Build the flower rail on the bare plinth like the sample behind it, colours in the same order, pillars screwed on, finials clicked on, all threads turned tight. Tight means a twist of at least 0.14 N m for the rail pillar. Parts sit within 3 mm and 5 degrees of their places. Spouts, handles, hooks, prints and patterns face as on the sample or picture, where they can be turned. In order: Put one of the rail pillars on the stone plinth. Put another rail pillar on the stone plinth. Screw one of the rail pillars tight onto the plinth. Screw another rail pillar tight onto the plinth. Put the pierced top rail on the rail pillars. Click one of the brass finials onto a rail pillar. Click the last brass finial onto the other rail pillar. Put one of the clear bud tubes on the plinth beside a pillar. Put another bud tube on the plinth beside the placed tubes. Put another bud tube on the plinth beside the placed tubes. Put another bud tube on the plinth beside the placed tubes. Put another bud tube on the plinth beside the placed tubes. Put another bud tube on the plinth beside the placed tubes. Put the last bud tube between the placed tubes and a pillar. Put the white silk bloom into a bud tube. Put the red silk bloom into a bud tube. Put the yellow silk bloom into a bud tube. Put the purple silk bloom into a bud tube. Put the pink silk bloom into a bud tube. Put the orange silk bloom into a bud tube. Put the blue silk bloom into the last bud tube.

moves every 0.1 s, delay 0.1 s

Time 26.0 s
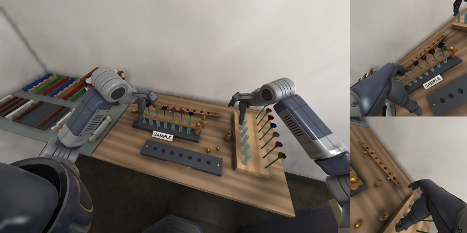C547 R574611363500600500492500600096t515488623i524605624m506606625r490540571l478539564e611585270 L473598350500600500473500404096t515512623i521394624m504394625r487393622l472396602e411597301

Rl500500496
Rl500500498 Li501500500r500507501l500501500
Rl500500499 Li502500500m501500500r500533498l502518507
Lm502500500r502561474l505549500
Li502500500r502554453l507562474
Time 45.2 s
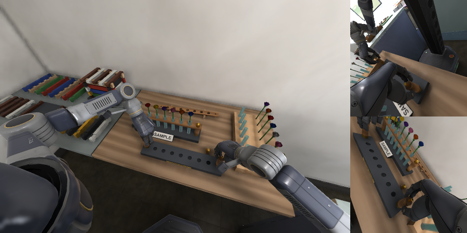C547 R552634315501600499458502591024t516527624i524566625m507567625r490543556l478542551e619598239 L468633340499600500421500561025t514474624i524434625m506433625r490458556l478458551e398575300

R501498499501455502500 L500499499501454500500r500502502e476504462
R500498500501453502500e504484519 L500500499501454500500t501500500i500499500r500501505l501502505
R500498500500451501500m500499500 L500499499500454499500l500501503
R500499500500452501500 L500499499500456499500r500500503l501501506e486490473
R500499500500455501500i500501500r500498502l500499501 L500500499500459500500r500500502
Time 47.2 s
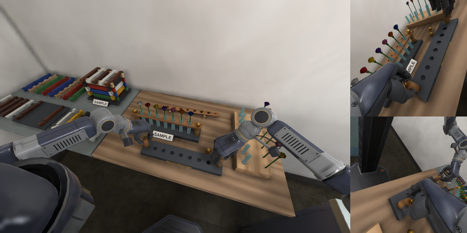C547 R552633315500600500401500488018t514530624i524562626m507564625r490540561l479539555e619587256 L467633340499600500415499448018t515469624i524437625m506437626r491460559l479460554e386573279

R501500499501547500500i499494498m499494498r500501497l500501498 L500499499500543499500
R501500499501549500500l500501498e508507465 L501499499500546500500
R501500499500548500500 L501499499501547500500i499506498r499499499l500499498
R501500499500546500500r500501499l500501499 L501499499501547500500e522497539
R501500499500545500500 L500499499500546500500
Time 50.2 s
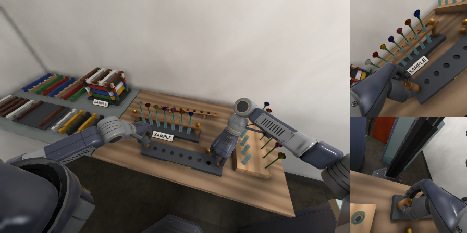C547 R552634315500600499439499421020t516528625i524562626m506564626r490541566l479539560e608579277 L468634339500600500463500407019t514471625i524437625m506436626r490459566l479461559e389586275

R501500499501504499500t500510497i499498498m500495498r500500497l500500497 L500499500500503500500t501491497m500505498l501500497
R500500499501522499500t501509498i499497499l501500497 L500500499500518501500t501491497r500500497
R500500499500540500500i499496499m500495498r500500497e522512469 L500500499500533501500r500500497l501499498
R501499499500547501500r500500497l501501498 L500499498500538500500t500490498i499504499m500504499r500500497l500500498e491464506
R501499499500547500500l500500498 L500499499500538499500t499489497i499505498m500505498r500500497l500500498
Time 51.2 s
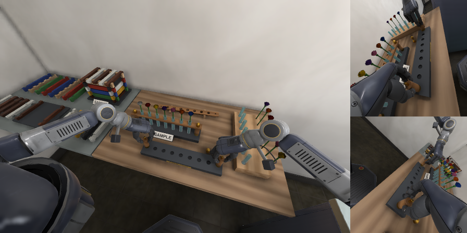C547 R552633315500600500403500524018t515530624i524562626m506564626r490540559l479540553e622587250 L468634340499600500403499477018t516469624i524437625m506437626r490459558l479460553e388573283

R501500499500545500500t501509498i499494498r500501499l500501499 L501499499500545500500t498489497i499505499r499499499l500499499
R501500499500544500500t501510497m500494498r500501499 L501499499500545500500e523498538
R501500498500543500500l500501499 L501499498500545500500
R501499499501545500500t501511497r500501499 L500499498501546500500r500499499e528491537
R501499499501548499500 L500499498501547500500
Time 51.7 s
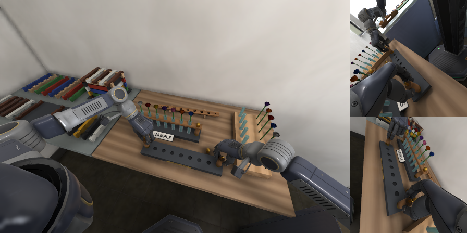C547 R552633315500600499460500592017t516530624i524562626m506563626r490542557l478542552e621595240 L468633340500600500423501564018t516470625i524437625m506437626r490458557l478459551e402573304

R501499499500550499500 L500499498500547501500e532489533
R501499500500551500500 L500499499500546501500
R502499499501543500500 L500498499500539501500
R502499498501524499500 L500498498500522500500e515493512
Rt500507498i499495498m500496498
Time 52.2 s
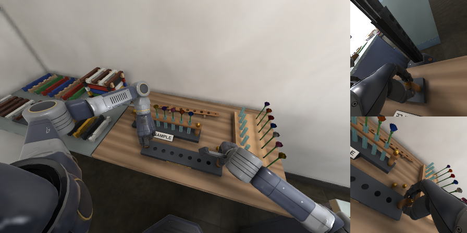C547 R552633315499600500537500593017t516530624i524562626m506563626r490542556l478542551e606608251 L468633340500600499487501599018t516470625i524437625m506437626r490457556l478459551e414570316

Rt500508498m500495498
Rt500510498i499494498
R501499499499492500500t500506499i499496499m500497499 L501499498501492501500t499493498i500502499m500503499
R501499499499473500500t500501500i500499500m500499500 L501499498501475501500t500499500i500501500m500501500
R501499498500456500500t500499500i500501500m500501500e536475469 L500499498500460500500t500501500i500499500m500499500e476509480
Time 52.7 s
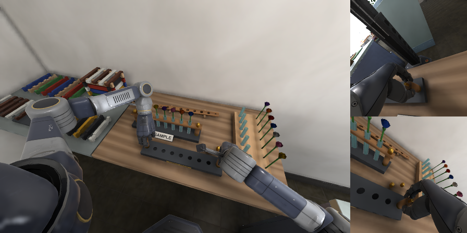C547 R552634315500600500535500594018t516529625i524562625m506563625r490542556l478542551e608607249 L468634339500600500484500599019t515471625i524437625m506437626r490457556l478459551e412570314

R501500498500450500500t499498500i500503500m500503500 L500499498500454500500t501502500i500497500m500498500
R501500498500450500500t499497500i500504500m500504500 L500500499500454500500t501503500i500496500m500496500e471509470
R500500499500452501500 L500500500500454500500
R500499499500454501500m500502500 L500499499500454500500e473507464
R501499500500456501500 L500499499501455500500m500499499r500500503l500500503
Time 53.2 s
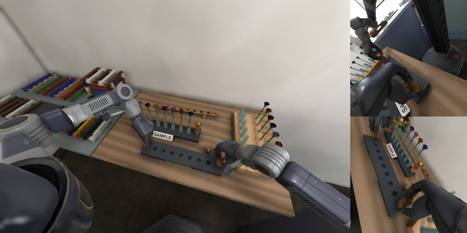C547 R552634315501600499449502586026t516526625i524567626m506567626r490542556l478542551e624588241 L468634340500600500415500552027t515475625i524433625m507432626r490457556l478459551e396575298

R501498500500457502500r500499502l500499501e504483512 L500499499500457500500t500500499m500500499r500501504l500501503e478501464
R500498500501456502500r500499504l500500503 L500500499500458499500t500499499r500503505l501502506
R500499500501455501500l501498505 L500499499500458500500r500502505e484492471
R500499500500456500500l500499503 L500499499500459500500r500501505l500500503
R500499500500457501500t499500500r500498504l501498504 L500500499500461500500r500499503l500500502
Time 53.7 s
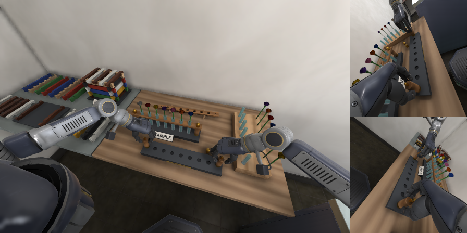C547 R552634315501600500402501521027t516526625i524567626m506568626r490541560l478540555e622583253 L468634340499600500403499475026t516474624i524433625m507432625r490460563l479461557e387572281

R500500499500456501500e484494538 L501500498500462500500r500500502l500500502e496510483
R500500499500453500500t499503500i500498500m500498500r500499505l501499503 L501499498500461500500i499501500m500501500e503533482
R500499499501450500500t500507500i500494500m500494500l500500502 L500499500500460500500t499496500i499505500m500505500r500500501
R500499499500450500500i500494500 L499499501501460500500i500505500m500505500
R500500499500463500500t500502499i500493499m500494499e478489531 L499499501501469500500i500505500m500506500
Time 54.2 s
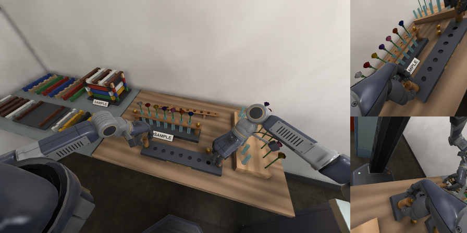C547 R552634315499600500422500438020t515529625i524564626m506564626r490540566l479539559e611579274 L468634339500600499445499417022t515472624i523436626m507434626r490460566l478461559e389585274

R500500499500482499500m500500499 L500499500501485500500t500499500i500500499m500500499
Rt499508498i499497499m500497499r500501499 L500499499500495501500t501496499i499502499m500502499
Rt500513497i498496499m500496499r500500497l500500497 Lt502491498i499504499m500503498r500500497l501500498
R501500499500513500500t500511498i499497499m500496499l501500497 L500500499500510501500t501494499i500504500
R500500499501533500500i499496499r500500497 L500500499500527500500i500504499r500500497l501500497
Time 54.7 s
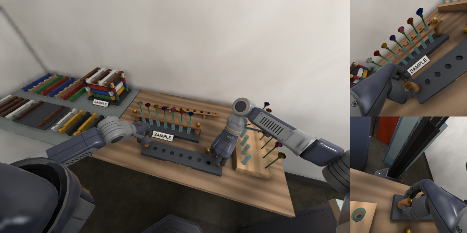C547 R552634315500600500438500422018t515530625i524562626m506563626r490540564l478539558e610577276 L468634340500600500462500407019t515470624i524437625m507436625r490460564l479461558e390587274

R500500498501546500500r500500497l501501498e525513463 L500500498500537500500r500500497
R501500499500548500500r500500497l500500498 L500499499500539500500t500494498r500500497l500500498e492470508
R501500499500547501500 L500499499500539500500t500493498i499505499m499504499r500500497l500500498
R500500499501546500500t502510498m500495498r500501498l500500498e518507460 L500499499500539499500t500492498r500500497l500500498
R500500499501545500500t502511497i499495498m500494497r500501498 L500499499500540499500l500499498
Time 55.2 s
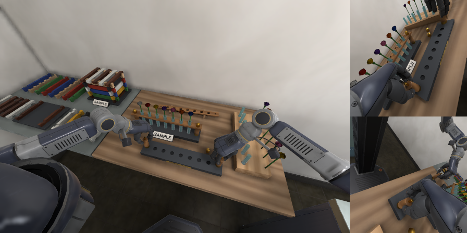C547 R552634315500600500400500494018t514530625i524562626m506564626r491540560l479539555e622583255 L468634340499600500413499451018t516470624i524437626m506437625r490460560l479460555e387575279

R501500500500545500500t503512497i499494498r499501498l500501498e512500468 L500499499500542499500t500494498r500499498l500499498
R501500500500545500500r499501498l500501498 L501499499500543499500t499496499m501503499
R501500499500544500500t502510497m500494498e501514476 L501499499500543500500r500499499l500499499
R501500499500543500500t501511497r500501498l500501499 L500499499501544500500i499504499r499498499
R501500499500544500500l500501499e490526490 L500499499501545500500r499499500e524493539
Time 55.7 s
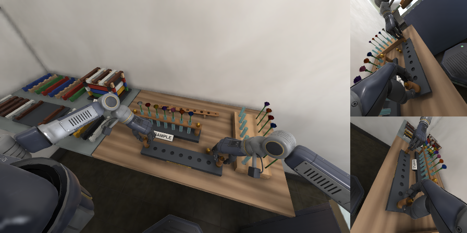C547 R552633315500600499428501569017t516531625i524562626m506564625r490541558l478541552e624587241 L468633340500600500404500528018t515470624i524438626m507437625r490459558l478459552e395577295

R501500499500545500500r500501499 L500499499500546500500
R501499500501547500500r500501499 L500499499500547501500e530491537
R501499500501549499500 L500499499500547500500e531489534
R501499500500551499500 L500499499500546500500
R501499499500547500500t501509498i499495499e469519537 L500499499500542500500t500495499i500503499m500501500e528485525
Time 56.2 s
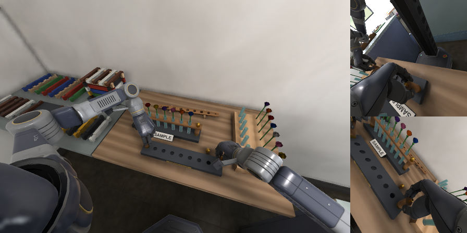C547 R551634315500600500507500600017t515531625i524562626m506564626r490543556l478542551e611605247 L468634340501600500460500592018t515471624i524438626m507437625r490458558l478459552e410572313

R502499499501513499500t500504499i500498499m500498499 L500499499500511501500t500498500i500501500
R502499499500473499500t500499500i500501500m500501500 L500499498500475501500t500501500i500499500m500499500e485502488
R501499498500454500500t500499500i500503500m500503500 L500499498501457500500t500503500i499498500m500498500e472506476
R501500498500450500500t499498500i500503500m500504500 L501499499501454500500t501503500i500497500m500497500
R501500499500451500500t499496500i500503500m500504500 L501500499500454500500e471509468
